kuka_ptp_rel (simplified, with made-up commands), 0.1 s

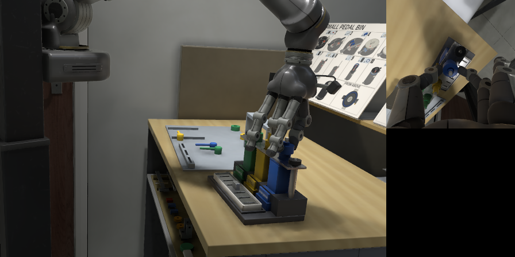R joints 50 53 -26 77 2 65 79, 313 -605 991, -6 -2 -100, -99 -8 6, 32, tips 0 -29 175, 30 105 172, 0 26 178, -30 95 176. Torso joints 866. Base. Camera -450 -1146 1234, 64 73 -24, 76 -65 6

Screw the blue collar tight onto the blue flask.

GRIP(35.4)
SET_thumb({thumb_x 0.0, thumb_y -1.1, thumb_z 0.0})
SET_middle({middle_x 0.0, middle_y 1.4, middle_z 0.1})
SET_ring({ring_x 0.0, ring_y 0.5, ring_z 1.3})
